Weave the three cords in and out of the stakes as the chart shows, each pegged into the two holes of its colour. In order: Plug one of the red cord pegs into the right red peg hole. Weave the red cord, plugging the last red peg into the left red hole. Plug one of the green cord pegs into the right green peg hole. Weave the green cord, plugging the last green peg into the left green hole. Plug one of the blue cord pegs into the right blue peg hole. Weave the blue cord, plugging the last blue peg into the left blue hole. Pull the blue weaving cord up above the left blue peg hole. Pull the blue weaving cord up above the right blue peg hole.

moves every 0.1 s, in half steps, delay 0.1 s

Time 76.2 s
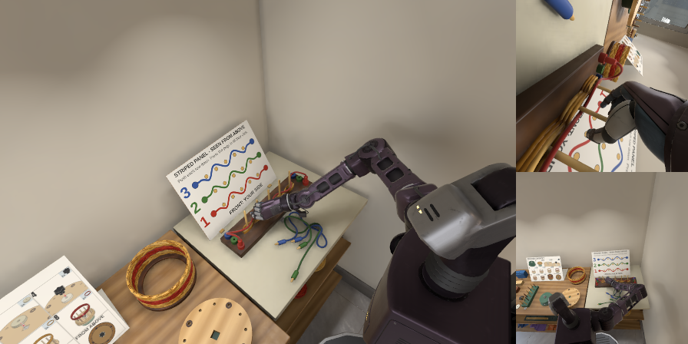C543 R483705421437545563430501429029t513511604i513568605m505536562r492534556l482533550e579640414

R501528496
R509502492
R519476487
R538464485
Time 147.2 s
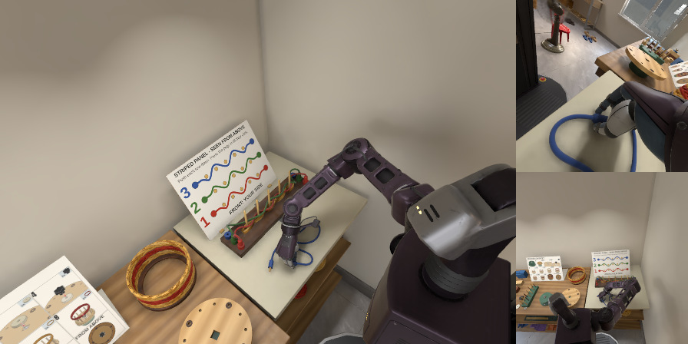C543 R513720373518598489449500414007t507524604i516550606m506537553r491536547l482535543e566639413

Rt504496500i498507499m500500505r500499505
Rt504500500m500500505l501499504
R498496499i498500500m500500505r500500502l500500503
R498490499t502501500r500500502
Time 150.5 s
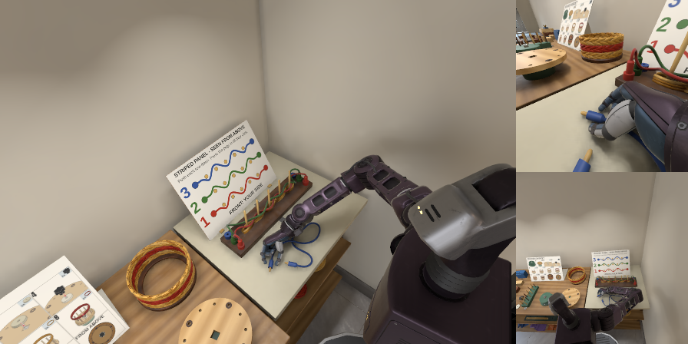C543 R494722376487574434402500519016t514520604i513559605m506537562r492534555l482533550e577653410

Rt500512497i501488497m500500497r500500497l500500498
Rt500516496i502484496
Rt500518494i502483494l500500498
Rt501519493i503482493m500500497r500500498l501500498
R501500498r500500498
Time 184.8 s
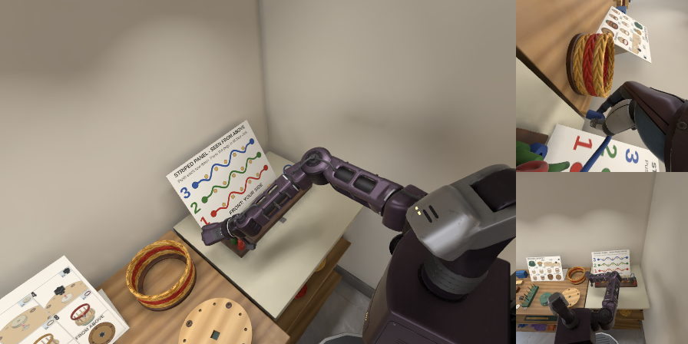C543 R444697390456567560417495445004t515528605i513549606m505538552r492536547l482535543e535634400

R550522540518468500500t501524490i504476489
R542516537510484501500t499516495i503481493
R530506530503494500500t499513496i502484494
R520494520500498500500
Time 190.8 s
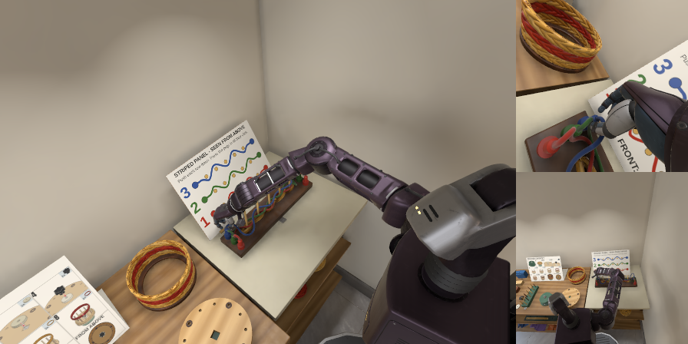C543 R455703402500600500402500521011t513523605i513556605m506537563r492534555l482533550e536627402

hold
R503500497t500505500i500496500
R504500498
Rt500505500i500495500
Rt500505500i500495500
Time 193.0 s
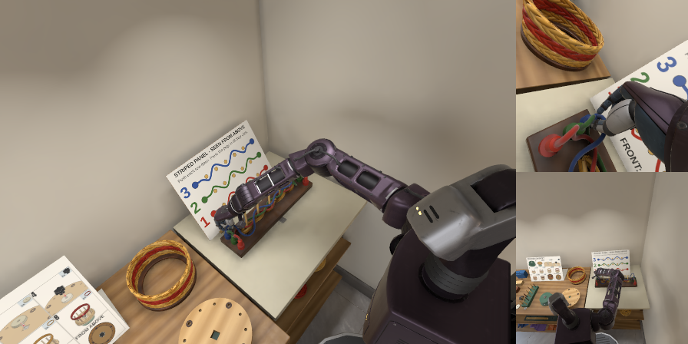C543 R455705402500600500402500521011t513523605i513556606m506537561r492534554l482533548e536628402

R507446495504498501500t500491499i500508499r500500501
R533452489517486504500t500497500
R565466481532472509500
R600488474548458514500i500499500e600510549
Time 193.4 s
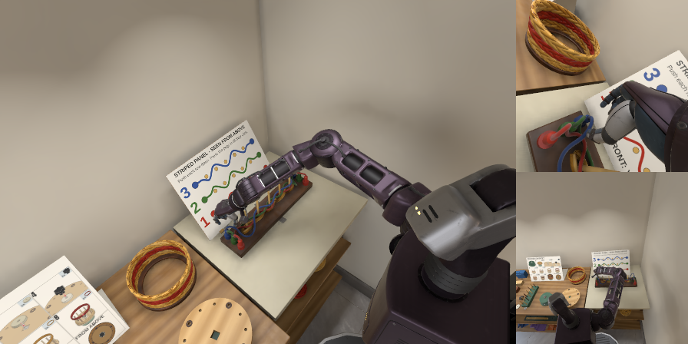C543 R459696401498600508401497515029t513511604i513568605m506537562r492534556l482533550e540623405

R621504471560450519500
R619512482569444521500
R602516499573442522500
R572520529574440520500
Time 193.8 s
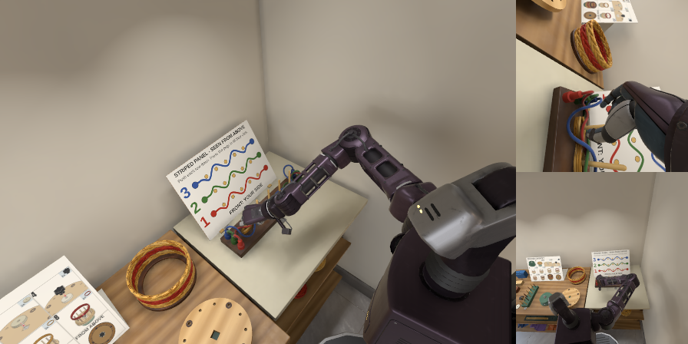C543 R480696399477587543404486477029t513511605i513567605m506537562r492534556l482533550e562627413

R545522558576438522500
R522522576570444519500
R508520577557452516500e549538494
R492520569536470510500
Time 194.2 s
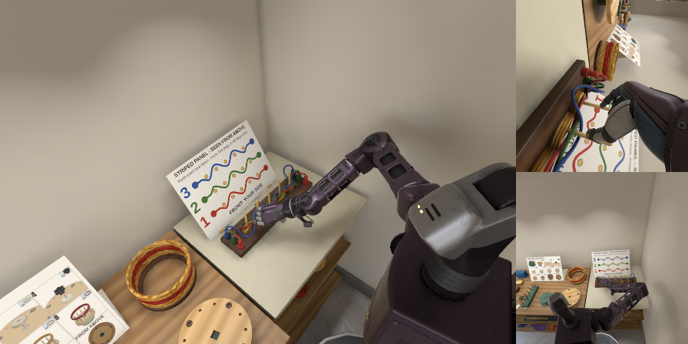C543 R487699411445555563423494437029t513511605i513567605m506537562r492534556l482533550e580635415

R478522557519486503500
R476528535
R486536517
R495528503
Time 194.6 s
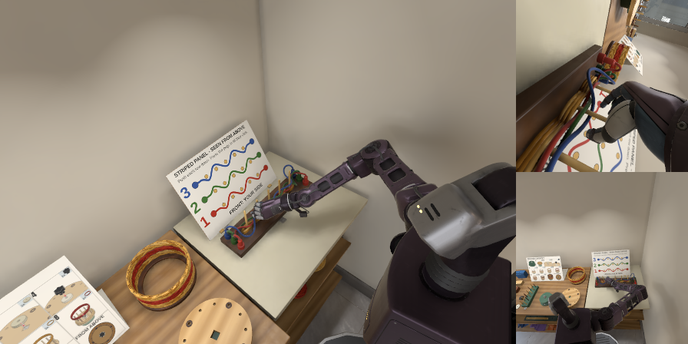C543 R484704421437546563430500429029t513511605i513567605m506537562r492534556l482533550e581642414

R503508497
R516482487
R532466480
R555466491500502500500
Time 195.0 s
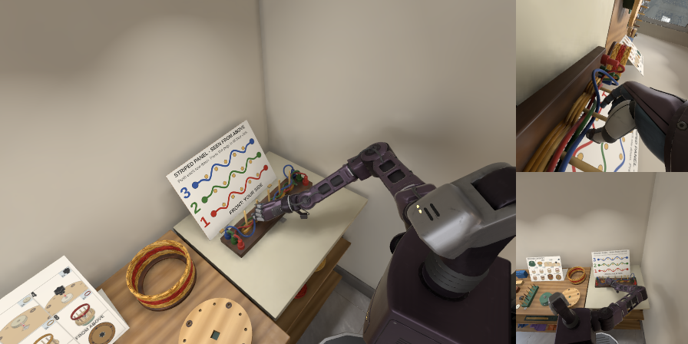C543 R486704420437546563429500429029t513511605i513567605m506537562r492534556l482533550e581644413

R571474512500506500500
R581484547502508501500
R580492572502510501500e569484490
R570498585500512500500
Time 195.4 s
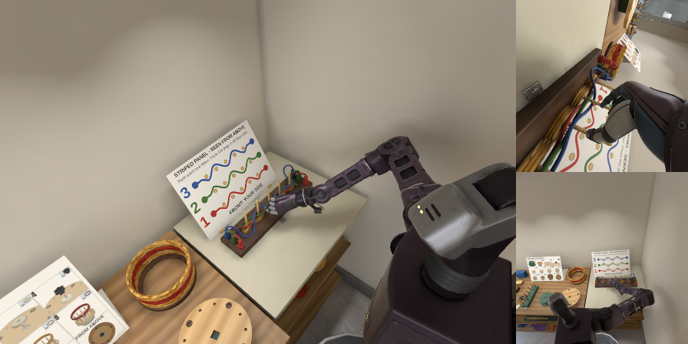C543 R500700426439545565427500432029t513511605i513567605m506537562r492534556l482533550e594639413

R550498584500510500500
R519504574
R490512559500504500500
R478526536
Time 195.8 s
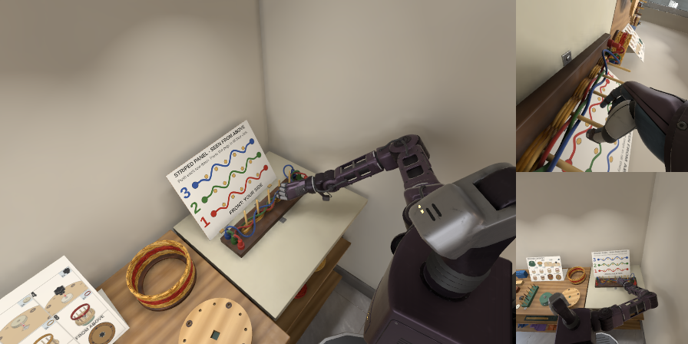C543 R508700442443545569423500436029t513511605i513567605m506537562r492534556l482533550e600637412

R483536517
R495530503
R503512497
R516486487
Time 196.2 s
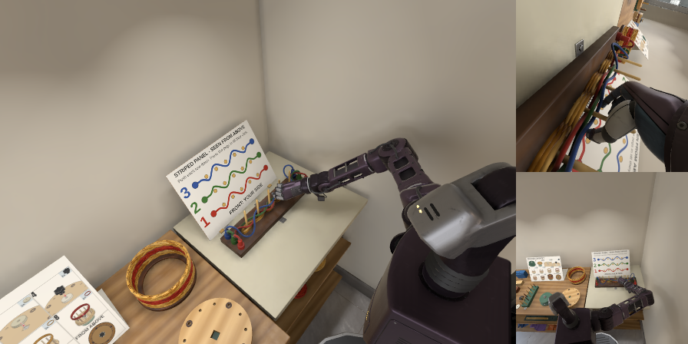C543 R505706446444545569422500437029t513511605i513567605m506537562r492534556l482533550e594640413

R529466478
R537464474
R536474473
R524488481
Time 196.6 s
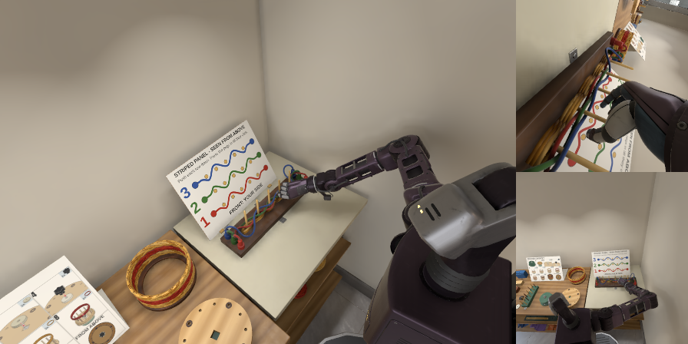C543 R511701442444545569422500437029t513511605i513567605m506537562r492534556l482533550e601637412

hold
hold
hold
hold
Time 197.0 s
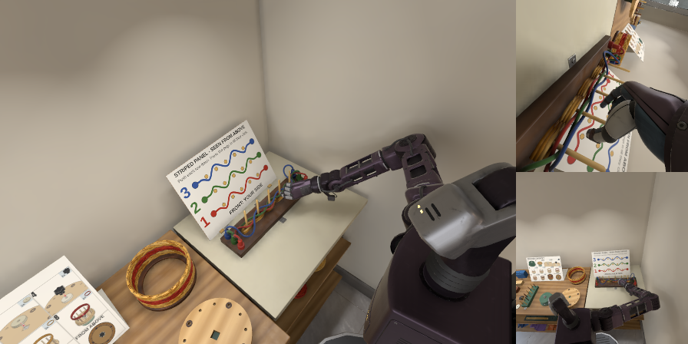C543 R513700441444545569422500437029t513511605i513567605m506537562r492534556l482533550e604636411

R487500484500492497500t500510500i500490500
R473502467498482496500t500512500i500488500
R449506439496468492500t500511500i500489500
R429508420495458491500t500507499i500494499m500500499
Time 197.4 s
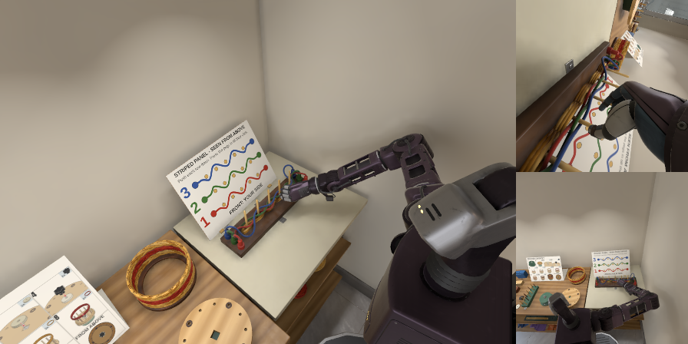C543 R510701437439547564428501431015t513520605i513558605m506537562r492534556l482533550e603636411

R416510404493450489500t500503500i500498500m499500500
R412510400492446488500t501508498i501492498m500500499r500500499l500500499
R413510398493444486500t500499500i500501500m500500501r499500500l501500500
R413512401493444486500t500509497i501491497m500500499r500500499l500500499
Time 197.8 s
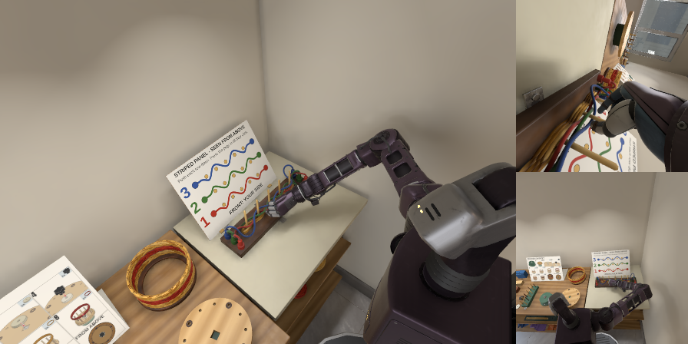C543 R493703417425554539455502411005t513527604i513552604m505537562r492534555l482533550e587633415

R415514411495450488500t499497501i499504501m500500501r500500501l500500501
R421516426495458491500
R435522450495472493500
R447526474498486496500
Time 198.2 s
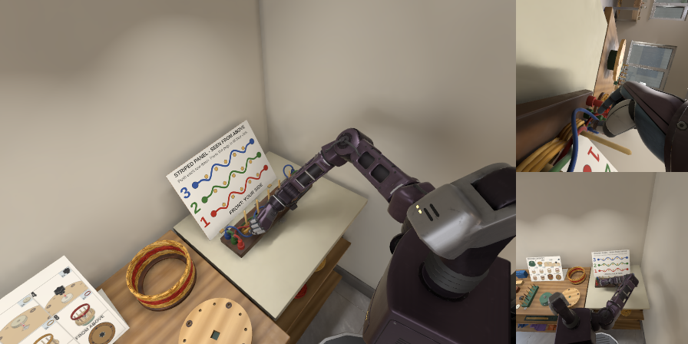C543 R476706400421561511486501401007t512526604i513554605m505537563r492534556l482533550e560629413

R461526491
R471520497500500500500
R483514499
R490506499
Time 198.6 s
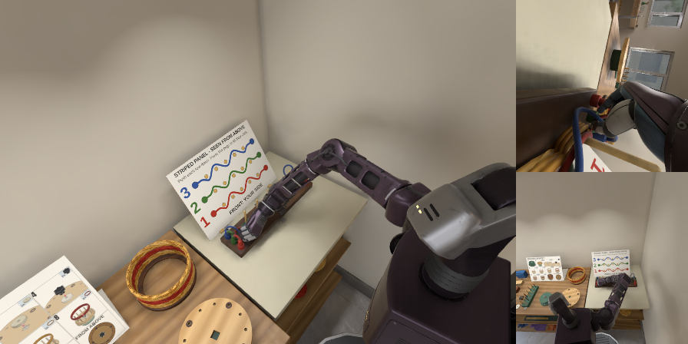C543 R469711399422562508490500401008t512525605i513554605m505537563r492534556l482533551e548633408

hold
R497502497t501499500
hold
Ri499503501
Rt502498500i499504501
Rt501505500i500498501
Ri500496500
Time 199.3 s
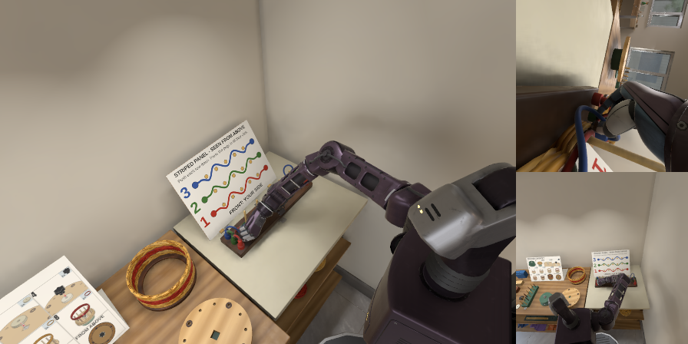C543 R468712399422562508490500401008t512525604i513553605m505537563r492534556l482533551e547634407

Ri501495500
Rt501505500i501494500
R498500499t500504500i500495500
Rt500504500i500495500
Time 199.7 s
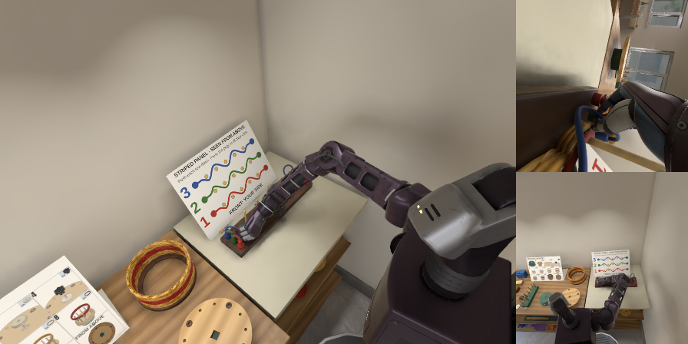C543 R468712399422562508490500401000t513530604i514548606m505536562r492534556l482533551e547635407

Rt500504500i501494499
Rt500505500i501493499
Rt500507500i501492498
Rt500506498r500500499l500500499
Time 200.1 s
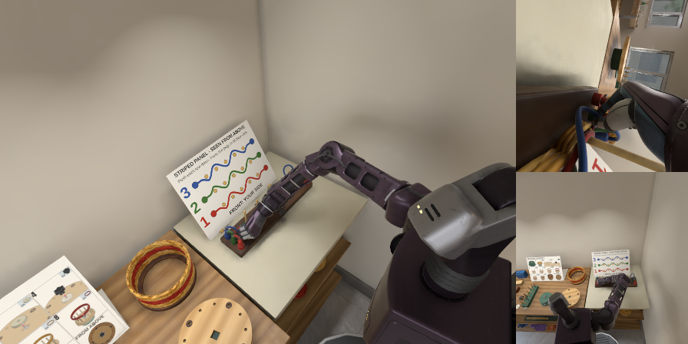C543 R468712399422562508490500401000t513531605i514546606m505536562r492534556l482533551e547635407

Rt501513496i502488496m500500498r500500498l500500498
Rt501517493i503483493m500500497r500500497l501500498
R498496499501502498500l501500498
R497488497500508497500t501517494m500500497r500500498l501501498
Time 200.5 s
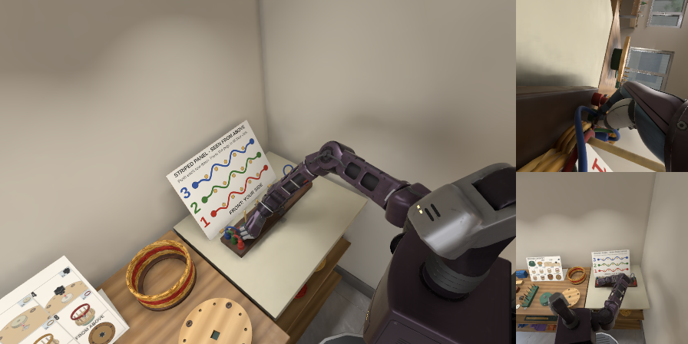C543 R468712399422562508490500401000t513532606i514543606m505537561r492534554l482533549e547635407

R497478497499518494500m500500497r500500498
R494466498498530490500r500500498l500500498
R486458501496540489500m500500497r500500498l500500498
R475456508496550486500r500500498
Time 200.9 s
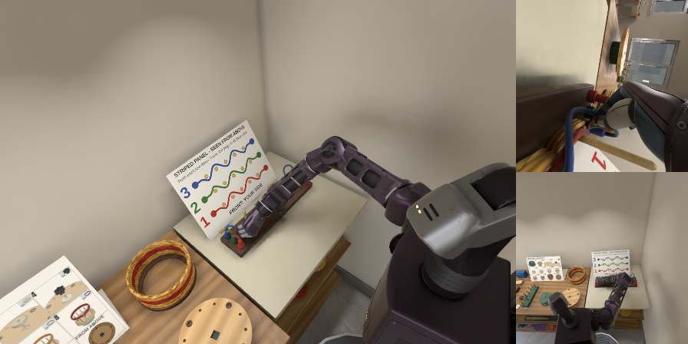C543 R467708399426565516479500402000t513532605i515543606m505537557r492534552l482534547e549630409

R466458513494556485500m500500497r500500498l500500498e503476503
R463462519493554486500r500500498
R465468520492544488500m500501498r500501498l500501498
R467476527495534491500
